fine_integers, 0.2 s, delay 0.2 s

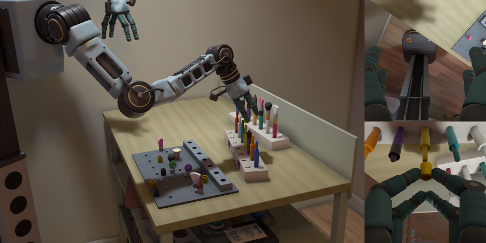R 484 -573 155, 30 -33 -89, 73 68 -1, 10, tips 19 -12 130, 19 15 131, -19 6 130, -19 -5 130. L 406 -70 390, 0 0 -100, 0 -100 0, 112, tips 19 66 131, 19 -66 131, -19 -66 131, -19 66 131. Base. Camera -635 -1209 610, 72 60 -35, 62 -78 -5
48380,-57266,15525,10717,24798,-2650,1049,1879,-1195,13037,1857,1474,13050,-1857,626,12995,-1857,-544,13004,40600,-6987,38953,-31401,-12,31,11170,1857,6610,13104,1857,-6606,13105,-1857,-6606,13105,-1857,6614,13101,0,0,0

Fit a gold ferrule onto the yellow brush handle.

48196,-57260,14875,10737,24765,-2550,0,1879,-607,12830,1857,490,12661,-1857,-212,12623,-1857,237,12641,40587,-6981,38953,-31398,-12,43,11170,1857,6610,13104,1857,-6606,13105,-1857,-6606,13105,-1857,6614,13102,1,-2,0
